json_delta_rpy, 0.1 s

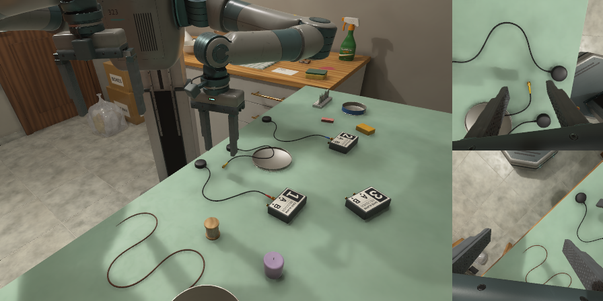R 597 83 232, 0 0 -100, 0 100 0, 128. L 526 318 75, 0 0 -100, -40 -92 0, 66. Camera 1173 390 486, -84 -7 -54, -5 100 -6

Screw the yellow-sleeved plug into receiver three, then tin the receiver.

{"left": {"position": {"x": -0.4, "y": -0.3, "z": -11.9}, "rotation": {"roll": -0.3, "pitch": 0.2, "yaw": 0.0}, "grip": 0.20}}
